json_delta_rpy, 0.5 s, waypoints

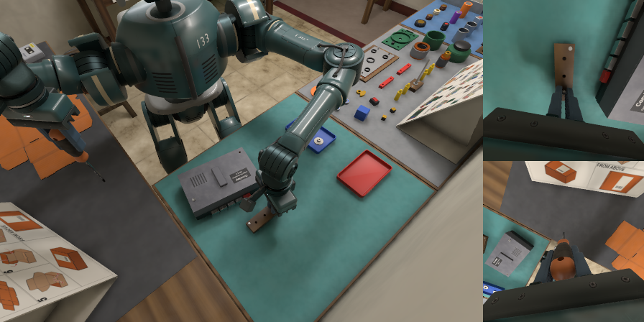R 289 -294 251, 1 -1 -100, -51 -86 0, 32. L 503 83 25, -1 0 -100, -100 -7 1, 8. Base. Camera 756 -77 676, -53 18 -83, 39 92 -5

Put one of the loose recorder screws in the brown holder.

{"right": {"position": {"x": 0.2, "y": 0.0, "z": 0.1}, "grip": 0.00}, "left": {"position": {"x": 0.1, "y": 0.0, "z": -1.0}, "rotation": {"roll": -0.4, "pitch": 0.3, "yaw": 0.0}, "grip": 0.16}, "base": {"forward": -0.2, "left": 0.0, "turn_left": 0.0}}
